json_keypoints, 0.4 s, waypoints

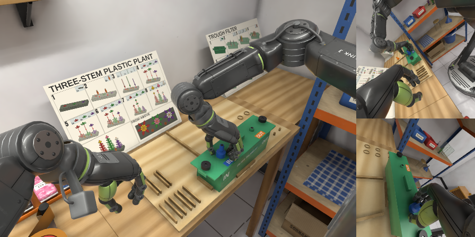R 408 -142 112, -1 -1 -100, -64 -77 1, 34, tips 15 22 124, 21 72 126, 4 72 125, -13 72 121, -28 73 109. L 388 184 201, -1 0 -100, -1 100 0, 20, tips 15 -30 124, 24 -64 126, 6 -65 126, -10 -40 66, -21 -39 60. Base. Camera 110 300 614, 59 -54 -60, -67 -74 0
{"right": {"points": [408.6, -140.9, 231.6, 424.8, -120.7, 111.3, 390.3, -162.6, 111.9], "thumb": [14.9, 22.3, 124.3], "index": [20.9, 71.5, 125.6], "middle": [4.0, 71.5, 125.3], "ring": [-12.7, 71.7, 121.5], "little": [-27.9, 73.3, 109.3]}, "left": {"points": [389.3, 184.4, 321.0, 388.4, 203.9, 200.9, 388.6, 164.2, 201.0], "thumb": [14.6, -29.6, 124.3], "index": [23.6, -63.9, 125.5], "middle": [6.2, -64.6, 125.8], "ring": [-9.7, -40.3, 66.0], "little": [-21.0, -38.6, 59.5]}, "base": [0.0, 0.0, 0.000]}

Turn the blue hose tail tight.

{"right": {"points": [407.9, -139.7, 231.7, 421.6, -124.8, 111.5, 394.3, -157.3, 111.8], "thumb": [14.9, 28.6, 124.3], "index": [20.9, 62.5, 125.8], "middle": [4.0, 65.0, 125.5], "ring": [-12.7, 65.6, 121.5], "little": [-27.1, 65.9, 109.4]}, "left": {"points": [389.3, 185.0, 320.9, 388.4, 204.5, 200.8, 388.6, 164.9, 200.9], "thumb": [14.7, -29.5, 124.3], "index": [23.6, -63.1, 125.6], "middle": [6.1, -64.7, 125.7], "ring": [-9.8, -40.4, 65.9], "little": [-20.7, -38.6, 59.5]}}
